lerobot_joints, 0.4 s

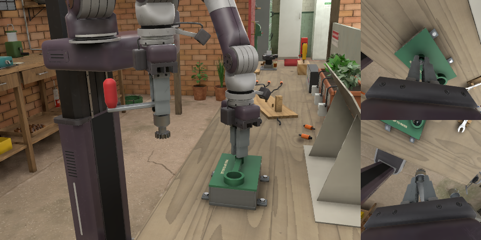R joints 30 14 31 116 1 20 108, 318 -336 241, -1 1 -100, 67 -74 -1, 18. L joints -42 66 20 58 0 36 -87, 427 -143 84, 0 0 -100, 77 -64 0, 12. Torso joints 843. Base. Camera 628 -906 416, -41 86 -30, 91 41 -4
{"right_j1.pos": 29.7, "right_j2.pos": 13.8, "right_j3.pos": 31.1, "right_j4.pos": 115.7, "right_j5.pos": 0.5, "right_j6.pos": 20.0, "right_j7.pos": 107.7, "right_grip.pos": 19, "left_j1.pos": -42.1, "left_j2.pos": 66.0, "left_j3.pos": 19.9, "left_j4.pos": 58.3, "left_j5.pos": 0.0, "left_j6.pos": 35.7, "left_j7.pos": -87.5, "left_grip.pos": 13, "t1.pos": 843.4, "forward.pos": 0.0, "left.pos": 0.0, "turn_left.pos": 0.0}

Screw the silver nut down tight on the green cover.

{"right_j1.pos": 29.6, "right_j2.pos": 13.7, "right_j3.pos": 31.0, "right_j4.pos": 115.8, "right_j5.pos": 0.0, "right_j6.pos": 20.2, "right_j7.pos": 108.3, "right_grip.pos": 1, "left_j1.pos": -41.9, "left_j2.pos": 65.7, "left_j3.pos": 20.1, "left_j4.pos": 58.4, "left_j5.pos": 0.5, "left_j6.pos": 35.8, "left_j7.pos": -141.5, "left_grip.pos": 0, "t1.pos": 843.6, "forward.pos": 0.0, "left.pos": 0.0, "turn_left.pos": 0.0}
